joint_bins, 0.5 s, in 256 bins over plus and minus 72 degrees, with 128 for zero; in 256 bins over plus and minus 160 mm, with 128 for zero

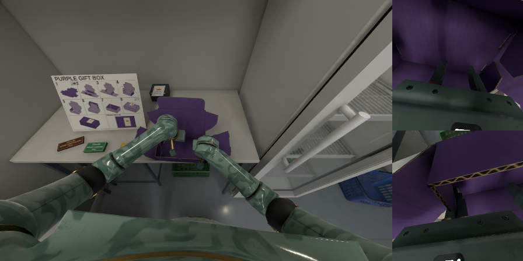R joints 25 3 -51 90 18 -92 79, 480 -5 895, 60 2 -80, -3 100 1, 3. L joints 32 22 -47 95 54 -103 78, 485 144 894, 34 0 -94, -1 100 0, 48. Torso joints 435. Base. Head 5 52. Camera 112 7 1466, 62 6 -78, 9 -100 0

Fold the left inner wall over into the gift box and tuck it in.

128 128 128 128 128 128 128 9 122 152 151 160 161 114 131 23 128 128 128 128 128 128
